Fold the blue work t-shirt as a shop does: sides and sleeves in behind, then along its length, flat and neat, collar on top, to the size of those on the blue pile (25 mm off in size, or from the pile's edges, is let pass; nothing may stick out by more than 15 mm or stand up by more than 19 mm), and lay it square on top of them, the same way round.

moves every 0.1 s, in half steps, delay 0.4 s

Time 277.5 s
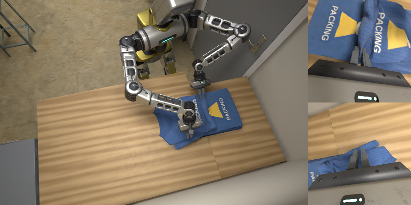C567 R555774313515589456403504475009e478719359 L582784379523576440404508473008e625711446

R468516486
R489506496
R500500500
hold
hold
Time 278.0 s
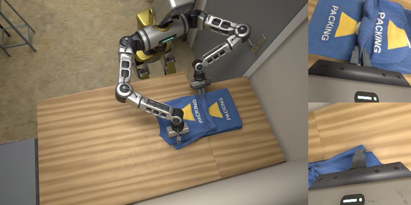C567 R540781307514589456403503475000e466722358 L582784379523576440404508473008e625711446

R505508498503500501500
R512518493503502503500
R518528490502502504500
R518532492502500504500
R518534492503500503500
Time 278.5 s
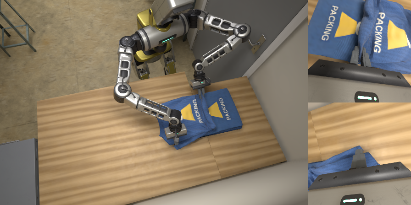C567 R539781306514589456403503475000e465723358 L582784379524576440404508473008e625711446

R518534490
R515532494501502502500
R511530495
R507528497
R503526497
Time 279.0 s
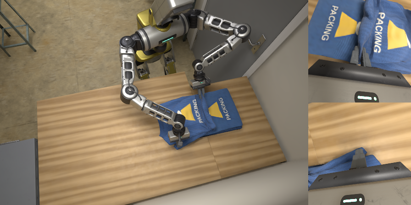C567 R543790304511591459403501476000e473726358 L582784379524576440404508473008e625711446

R504522498
R503518501
R502514499
R500510500
R500506500
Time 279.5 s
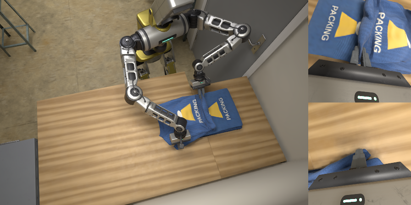C567 R545797302510591459403500477000e478731359 L582784379524576440404508473008e625711446

hold
hold
R499500503
R497500508
R496500511
